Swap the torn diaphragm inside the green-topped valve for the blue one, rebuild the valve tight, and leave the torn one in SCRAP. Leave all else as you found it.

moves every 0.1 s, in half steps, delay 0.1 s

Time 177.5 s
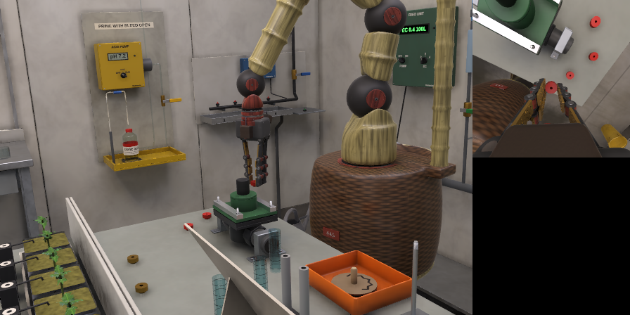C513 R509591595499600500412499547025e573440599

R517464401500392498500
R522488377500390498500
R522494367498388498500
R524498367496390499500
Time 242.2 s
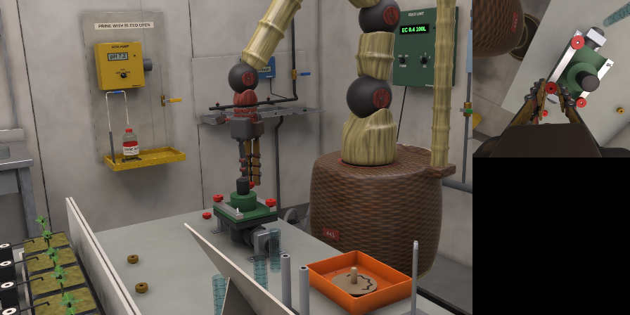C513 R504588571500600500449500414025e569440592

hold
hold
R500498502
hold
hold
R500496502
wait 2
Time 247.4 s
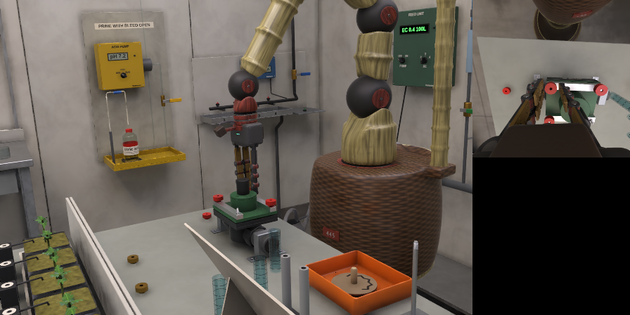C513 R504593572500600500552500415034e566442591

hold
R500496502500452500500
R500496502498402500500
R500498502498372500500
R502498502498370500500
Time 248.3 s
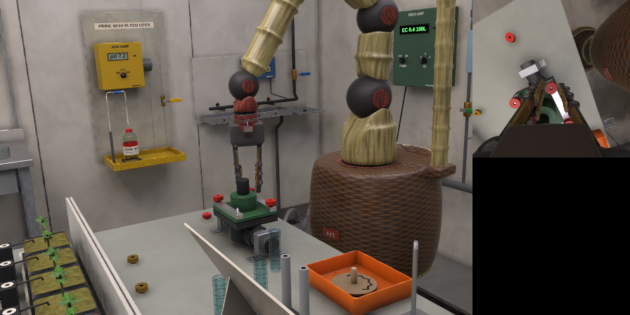C513 R504593572500600500598500519034e566442591

R501496504498370498500
R503496504500370498500
R500498502500370500500
R500498500498370500500
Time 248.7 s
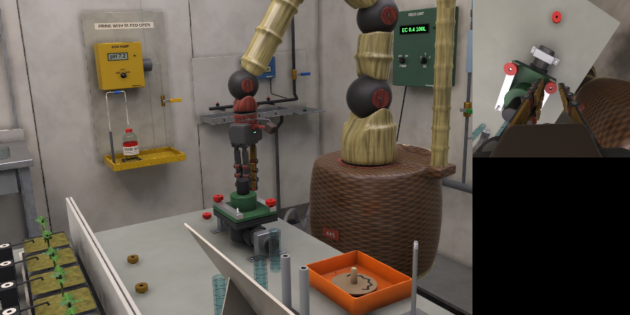C513 R504593573500600500546500589034e566441592

R500498500498372500500
R500496502500372500500
R500496502500370500500
R500496502500370500500
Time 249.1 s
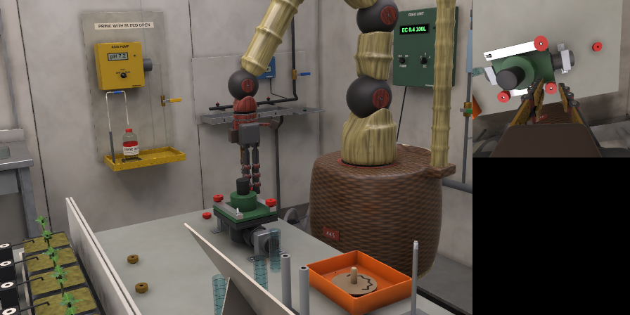C513 R504593572500600500460500592034e566442592

R500496500498372500500
R502496500498372500500
R502496500498370500500
R502498502500378500487
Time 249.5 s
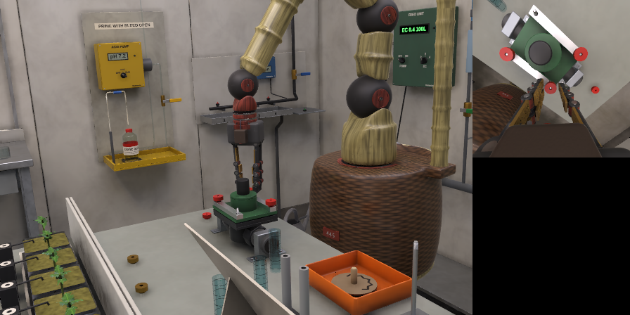C513 R504593572500600500403500526034e566441592

R500498502500420500500
hold
R502498500500494500500
hold
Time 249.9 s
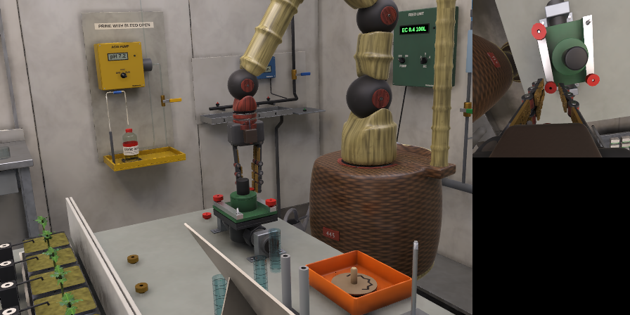C513 R504593572500600500405500468030e566441592

R500496500
hold
R500496500500502500494
R500496500500510500500
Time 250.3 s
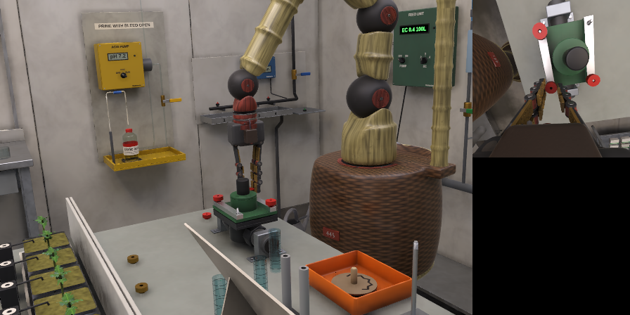C513 R504593572500600500405500468025e566442591

R500496500500550500500
R500496500500596500500
R500496500500624502500
R500496502500630502500
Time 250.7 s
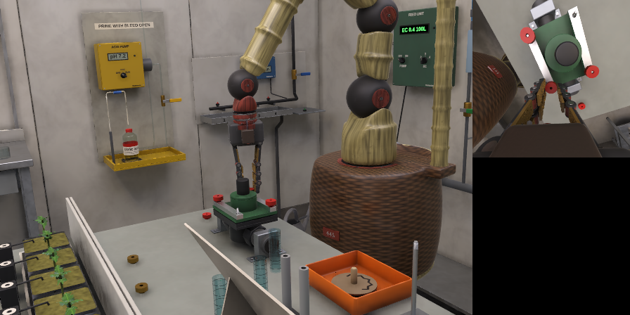C513 R504593572500600500400500499025e565442591

R500496502500630502500
R500496502500632502500
R500496502500632502500
R500496502502630502500
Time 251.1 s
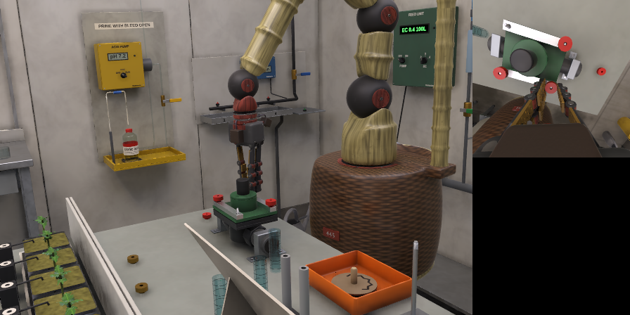C513 R504593572500600500437500578025e566441592

R500498502502630500500
R500498502502630500500
R500498502500630502500
R500498502502630502500
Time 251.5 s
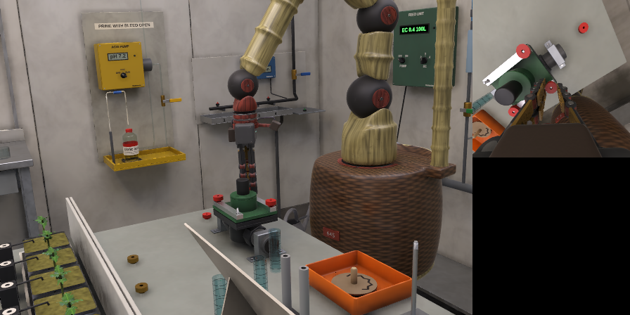C513 R504593572501600500522500598025e565442592

R500498502502630502500
R500498502502630500500
R500498502502628500500
R500498502502628500500
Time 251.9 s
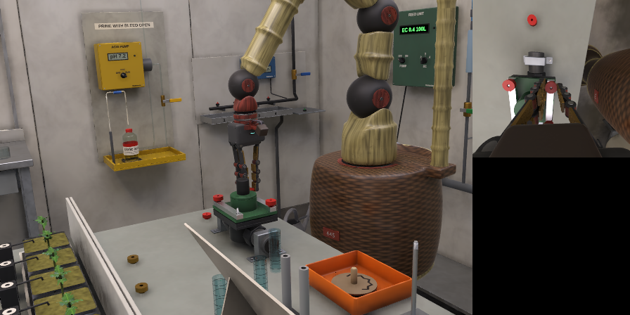C513 R504593572500600500590500544025e566441592

R500498502502630500500
R500498502502630500500
R500498502502630500500
R500498502502622500510
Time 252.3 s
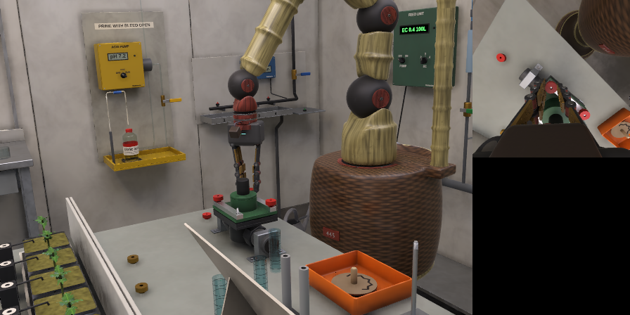C513 R504593572500600500590500457025e566442592

R502498502502580502509
hold
R502498502500506500500
hold
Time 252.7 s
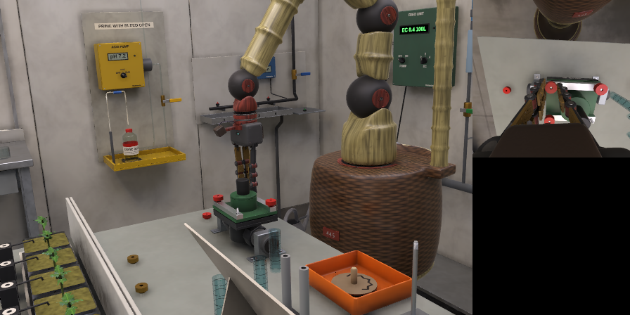C513 R504593572500600500552500415026e566441591

hold
hold
hold
R502496502500450500500
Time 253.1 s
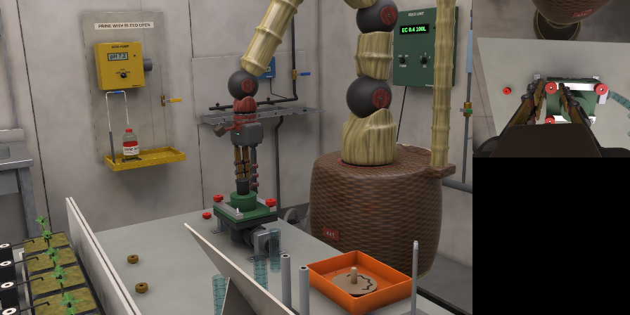C513 R504593572500600500552500414034e565442591

R502496502500400500500
R502496502498372500500
R502498502498370500500
R502498502498370500500
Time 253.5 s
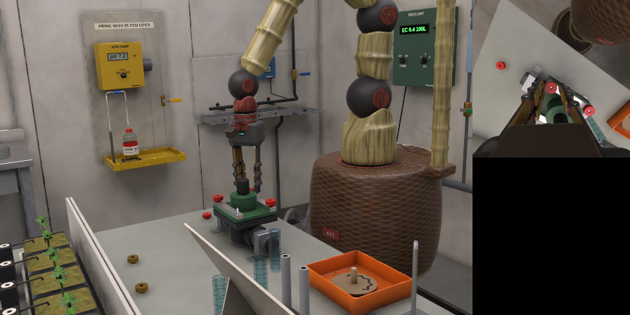C513 R504593572500600500593500464034e566441591

R500498502500370500500
R500496502500372500500
R500496502500372500500
R502498502498370498500
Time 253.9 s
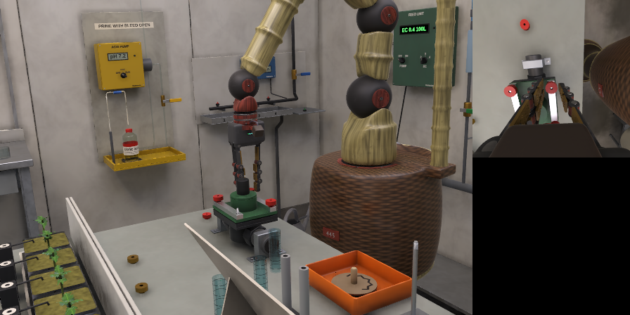C513 R504593572500600500586500550034e566441591

R502498502498370498500
R500498502500370500500
R498496502500372500500
R500498502500372500500
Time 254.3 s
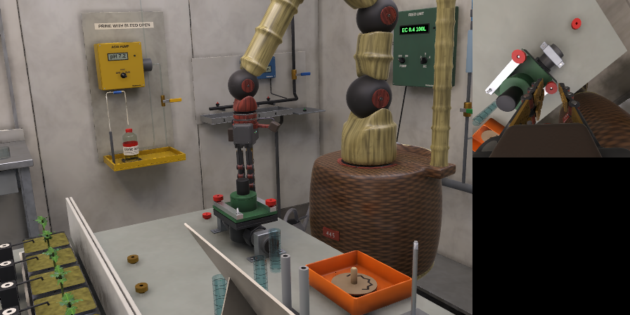C513 R504593572500600500514500599034e566441592

R500498502498370500500
R502498502498370500500
R502496502500370500500
R502496500500370500500
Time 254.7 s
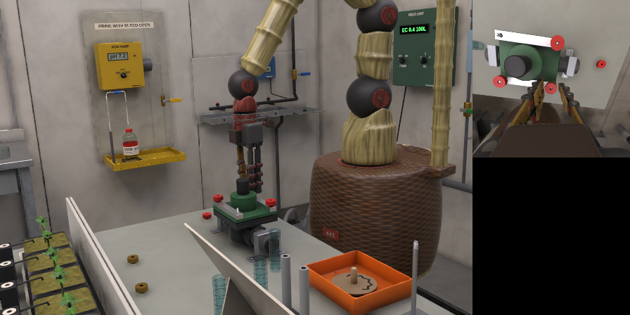C513 R504593572500600500432500573034e566441592

R500498500500370500500
R500498500498372498500
R502498502498380498487
R502496502500420500500
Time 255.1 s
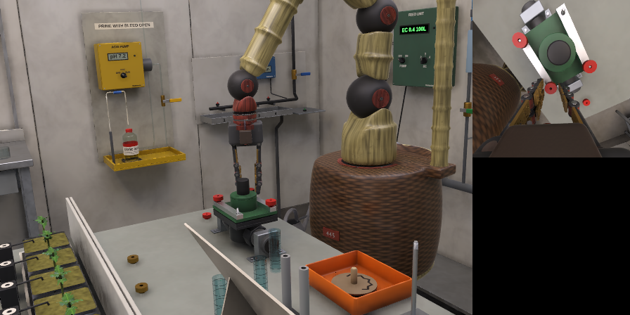C513 R504593572501600500400500492034e565442591

R502496502500466502500
hold
hold
hold
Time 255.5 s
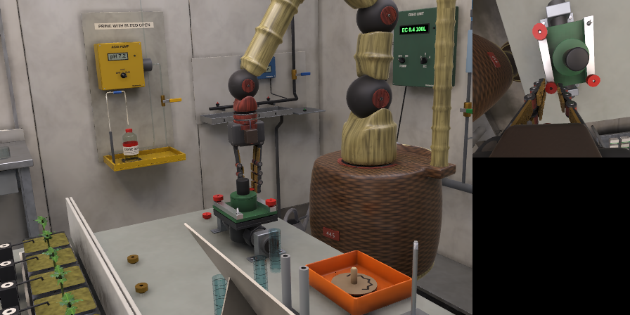C513 R504593572500600500405500468026e566441591

hold
R500498502500500500493
R500498502500508500504
R500498502500550500500
R500498502500596500500
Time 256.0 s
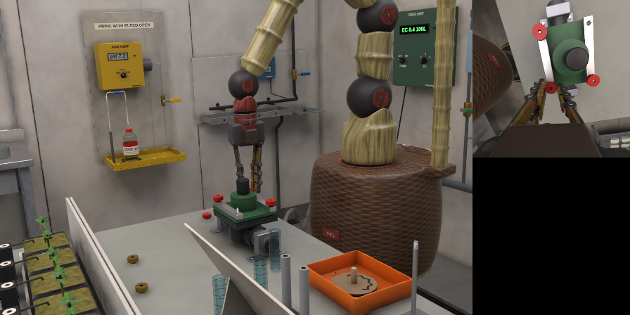C513 R504593572500600500405500470025e566441591

R500498502500624500500
R500498502500628500500
R500498502502630500500
R500498502502630500500
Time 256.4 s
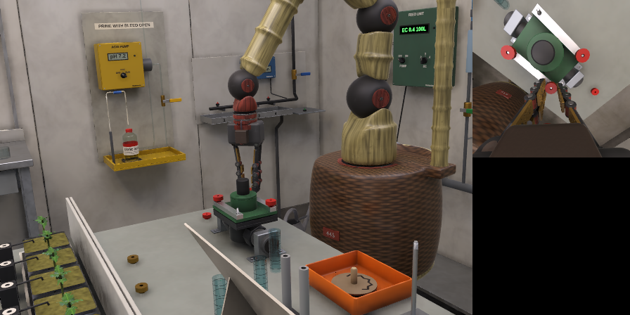C513 R504593572500600500410500543025e565441592

R502498502502630500500
R502498502500630502500
R502498502500630502500
R502498502502628502500
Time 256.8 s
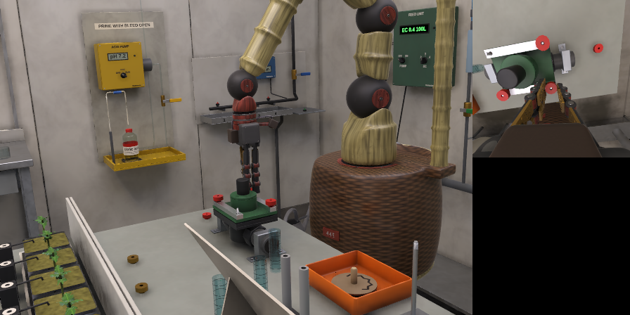C513 R504593572501600500467500594025e565441591

R502498502502628500500
R502498500502630500500
R502498500500630500500
R502498500502630500500
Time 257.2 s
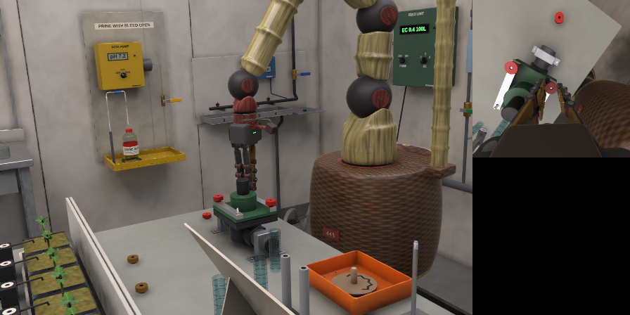C513 R504593572500600500562500578025e565441591

R502498500502630500500
R502498500500630500500
R502498500500628502500
R502498498500628502500
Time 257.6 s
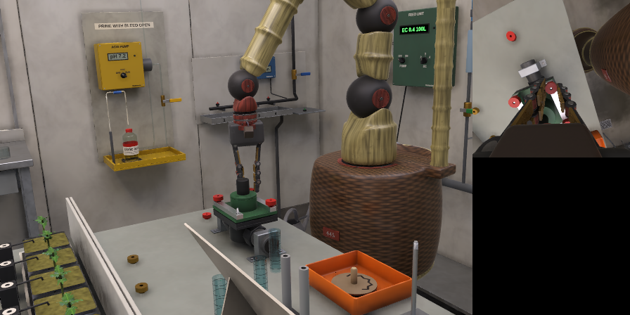C513 R504593572500600500600500500025e565441591

R500498498502630502500
R500498498500622500510
R500498498500580502509
R500498500500534502500
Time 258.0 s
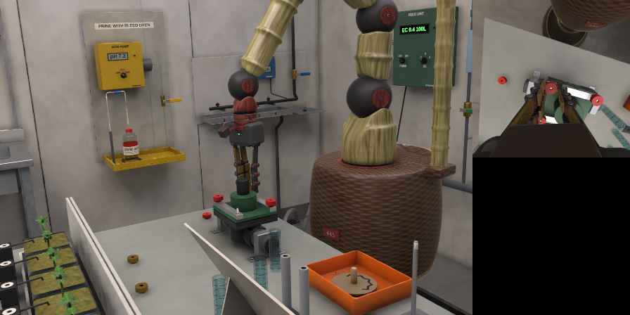C513 R504593572501600500564500423025e565442591

hold
hold
hold
hold
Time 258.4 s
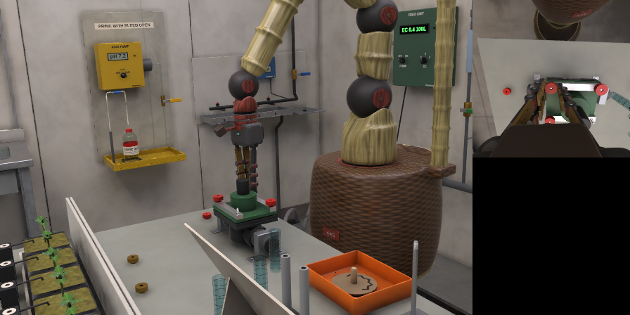C513 R504593572500600500551500414025e565442591

hold
hold
hold
hold
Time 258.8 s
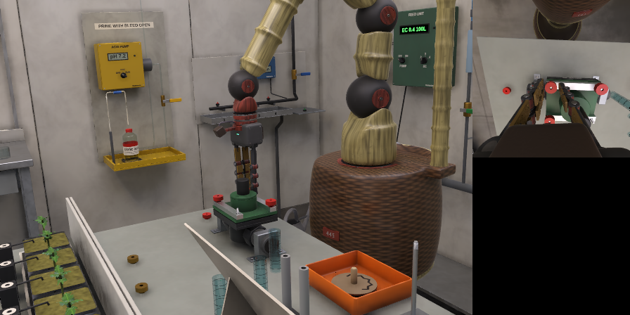C513 R504593572500600500552500415034e565441591

R502498502500450500500
R502498502500400500500
R502498502498372500500
R502496502498372498500
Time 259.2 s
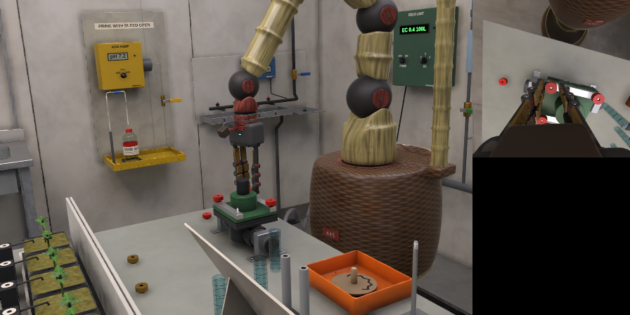C513 R504593572500600500576500435034e565441591

R500496502500372498500
R500496502500372500500
R500498502498370500500
R502498502498370500500
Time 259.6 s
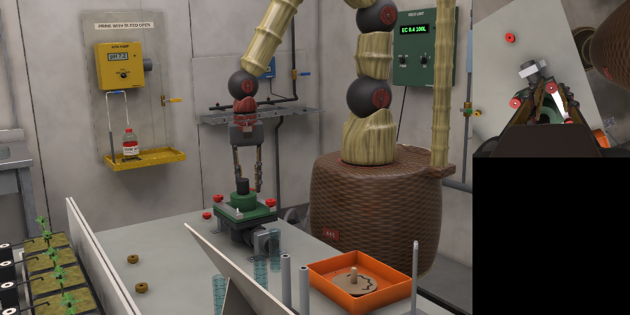C513 R504593572500600500598500519034e565441591

R500498502500370500500
R500496502500372500500
R500496502500372498500
R500498502498372498500
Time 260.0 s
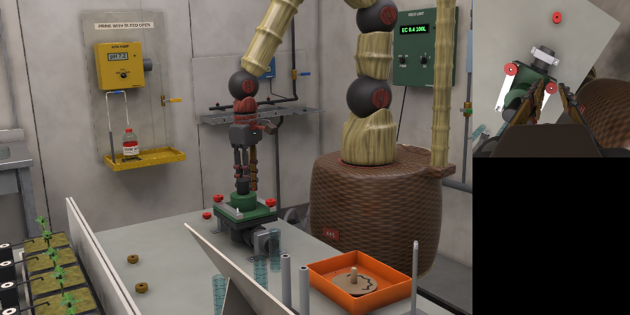C513 R504593572500600500547500588034e565441591

R500498502498370500500
R500498502498370500500
R502496502500370500500
R502498500500372500500
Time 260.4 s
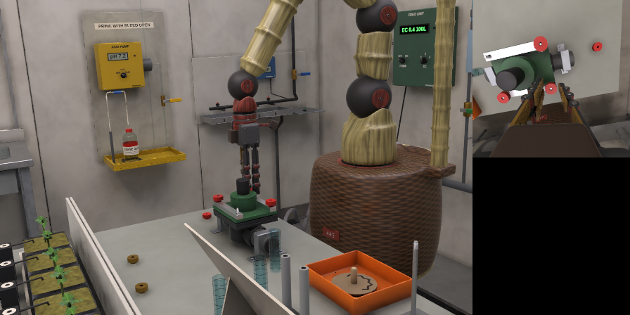C513 R504593572500600500460500592034e565442591

R500496500498372500500
R500498500498372500500
R502496502498370500500
R502498502500370500500
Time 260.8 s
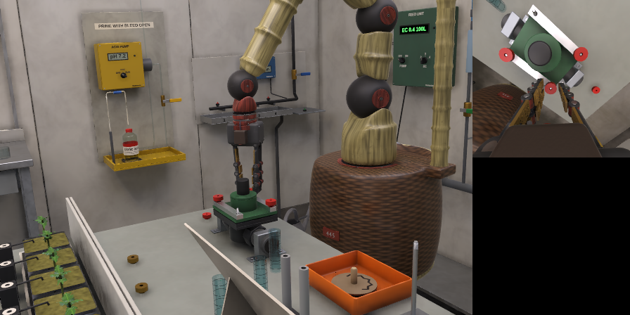C513 R504593572500600500404500527034e565442591

R502496502500372500500
R502498500500380500481
R502498500498420500500
hold
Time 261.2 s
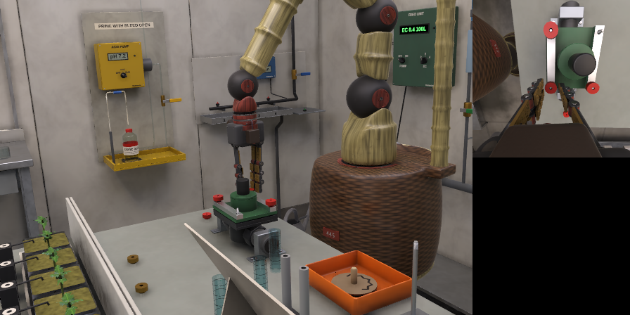C513 R504593572500600500418500443034e565442591

R502496502500494500500
hold
hold
hold
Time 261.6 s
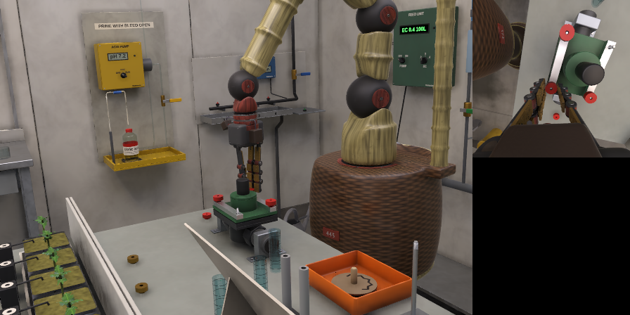C513 R504593572500600500428500431026e565442591

hold
hold
hold
hold
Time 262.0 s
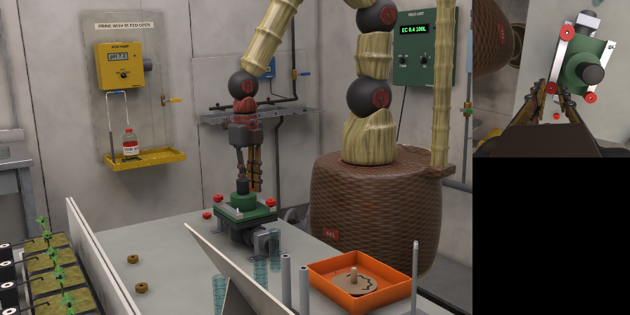C513 R504593572500600500428501431025e565442591

hold
R498496500500550500500
R498496500500600502500
R498496500500628502500
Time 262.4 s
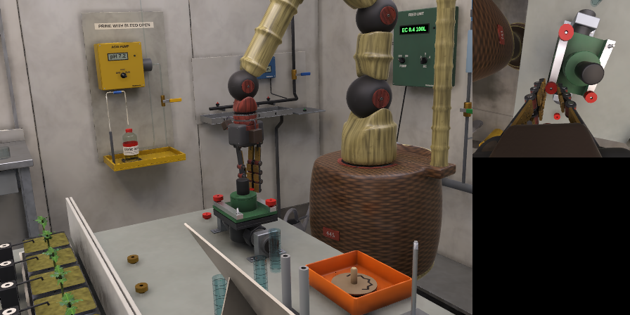C513 R504593572500600500427500432025e565442591

R498496500500630502500
R498496502500630502500
R500496502502630500500
R500496502502630500500
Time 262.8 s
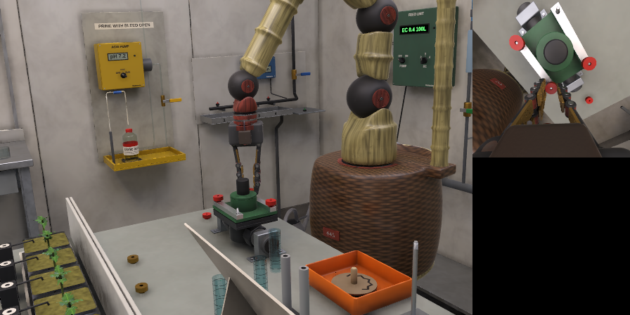C513 R504593572500600500402500521025e565442591

R500496502502630502500
R500496502500628502500
R500496502502624502500
R500496502502600502500
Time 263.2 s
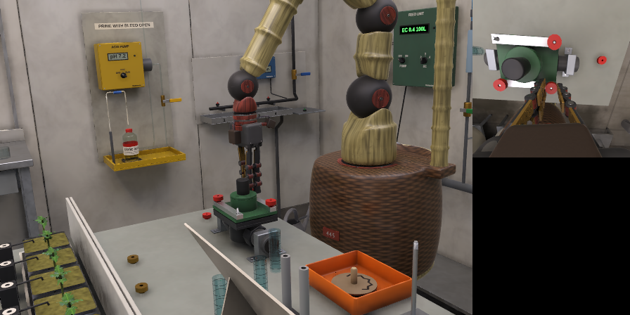C513 R504593572500600500456500590025e565442591

R502496502502574502500
R502496502500560502500
R502496502500556500500
R502496502502556500500
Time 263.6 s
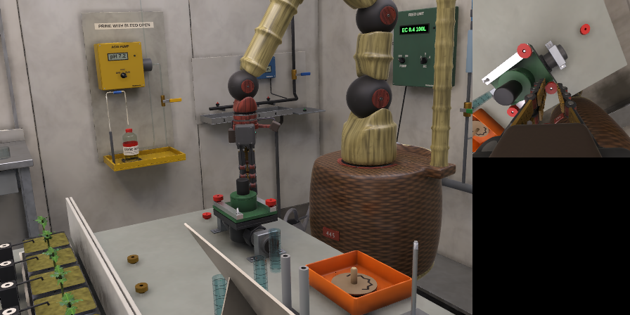C513 R504593572500600500513500599025e565442591

R502496502502554500500
R502496502502554500500
R502496502502556500500
R502496502502556500500
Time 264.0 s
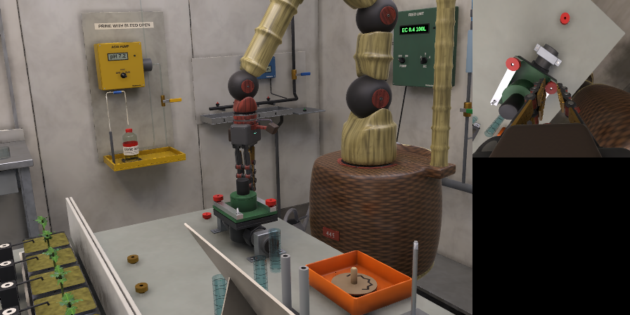C513 R504593572500600500545500589025e565442591

R502496502502556500500
R502496502502554500500
R502496502502554500500
R502496502502554500500
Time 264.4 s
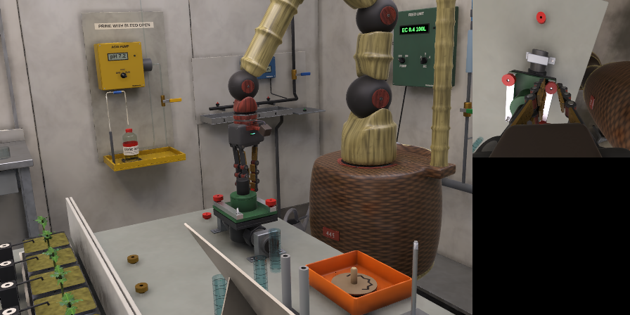C513 R504593572500600500576500566025e565442592

R502496500502556500500
R502496500502556500500
R502496500500556500500
R502496500500554500500
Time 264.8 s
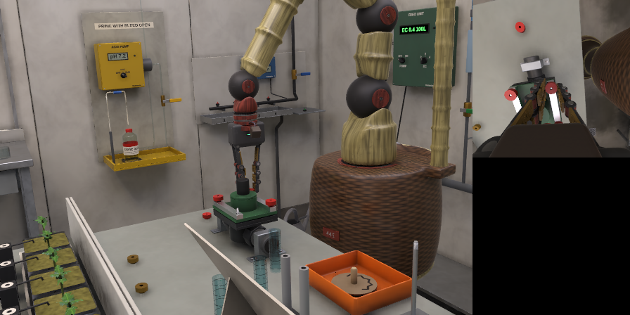C513 R504593572500600500596500528025e565442591

R502496500500554500500
R502496500500556500500
R502496500500556500500
R502496500500556500500
